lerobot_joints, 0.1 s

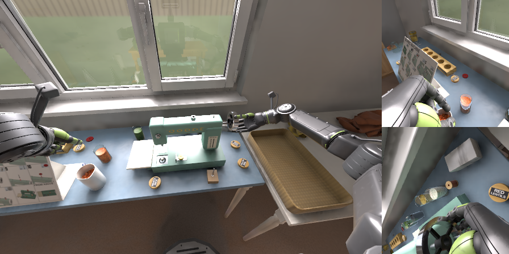R joints 69 56 -77 62 143 -63 59, 578 -270 219, 0 100 2, 50 1 -87, 85, tips 15 -5 125, 21 93 125, 4 95 125, -13 88 122, -27 87 109. L joints 80 73 -62 140 54 -110 133, 420 322 322, 48 -17 -86, -34 -94 0, 2, tips 15 -34 124, 16 -60 125, 7 -43 74, -10 -40 66, -21 -39 59. Torso joints 420. Base. Camera 106 -10 635, 73 -8 -68, -11 -99 0
{"right_j1.pos": 68.8, "right_j2.pos": 56.1, "right_j3.pos": -77.1, "right_j4.pos": 61.8, "right_j5.pos": 142.7, "right_j6.pos": -63.0, "right_j7.pos": 58.8, "right_grip.pos": 88, "right_thumb_x.pos": 15.0, "right_thumb_y.pos": -5.5, "right_thumb_z.pos": 124.7, "right_index_x.pos": 20.8, "right_index_y.pos": 93.4, "right_index_z.pos": 125.3, "right_middle_x.pos": 3.9, "right_middle_y.pos": 94.9, "right_middle_z.pos": 125.4, "right_ring_x.pos": -12.6, "right_ring_y.pos": 87.8, "right_ring_z.pos": 121.9, "right_little_x.pos": -27.3, "right_little_y.pos": 87.3, "right_little_z.pos": 109.1, "left_j1.pos": 80.2, "left_j2.pos": 72.6, "left_j3.pos": -62.3, "left_j4.pos": 139.7, "left_j5.pos": 53.7, "left_j6.pos": -109.6, "left_j7.pos": 133.5, "left_grip.pos": 2, "left_thumb_x.pos": 15.4, "left_thumb_y.pos": -34.2, "left_thumb_z.pos": 124.0, "left_index_x.pos": 15.7, "left_index_y.pos": -59.8, "left_index_z.pos": 125.4, "left_middle_x.pos": 6.6, "left_middle_y.pos": -43.1, "left_middle_z.pos": 73.7, "left_ring_x.pos": -9.9, "left_ring_y.pos": -40.0, "left_ring_z.pos": 65.8, "left_little_x.pos": -21.1, "left_little_y.pos": -39.3, "left_little_z.pos": 59.2, "t1.pos": 420.3, "forward.pos": 0.0, "left.pos": 0.0, "turn_left.pos": 0.0}

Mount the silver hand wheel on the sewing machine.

{"right_j1.pos": 68.4, "right_j2.pos": 56.2, "right_j3.pos": -77.1, "right_j4.pos": 63.1, "right_j5.pos": 142.5, "right_j6.pos": -61.8, "right_j7.pos": 59.4, "right_grip.pos": 73, "right_thumb_x.pos": 16.5, "right_thumb_y.pos": 25.4, "right_thumb_z.pos": 126.7, "right_index_x.pos": 20.8, "right_index_y.pos": 67.4, "right_index_z.pos": 124.3, "right_middle_x.pos": 4.5, "right_middle_y.pos": 81.5, "right_middle_z.pos": 124.3, "right_ring_x.pos": -12.6, "right_ring_y.pos": 85.2, "right_ring_z.pos": 121.7, "right_little_x.pos": -27.3, "right_little_y.pos": 87.1, "right_little_z.pos": 108.8, "left_j1.pos": 80.1, "left_j2.pos": 72.7, "left_j3.pos": -62.3, "left_j4.pos": 139.7, "left_j5.pos": 53.7, "left_j6.pos": -109.5, "left_j7.pos": 133.5, "left_grip.pos": 2, "left_thumb_x.pos": 16.0, "left_thumb_y.pos": -33.9, "left_thumb_z.pos": 124.1, "left_index_x.pos": 15.7, "left_index_y.pos": -60.6, "left_index_z.pos": 125.4, "left_middle_x.pos": 6.5, "left_middle_y.pos": -43.3, "left_middle_z.pos": 73.3, "left_ring_x.pos": -10.0, "left_ring_y.pos": -39.9, "left_ring_z.pos": 65.7, "left_little_x.pos": -20.8, "left_little_y.pos": -39.3, "left_little_z.pos": 59.3, "t1.pos": 420.3, "forward.pos": 0.0, "left.pos": 0.1, "turn_left.pos": 0.0}
